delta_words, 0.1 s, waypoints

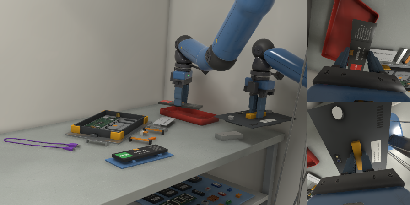R 381 363 1530, 0 100 0, 63 0 -77, 21. L 130 381 1743, 0 100 -1, -40 -1 -91, 56. Base. Camera 1317, 1 22 98, 100 -6 0

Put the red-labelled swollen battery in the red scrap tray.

R left 1 tipaway 0 close 21 L right 30 away 30 cw 13 close 3 B500500500
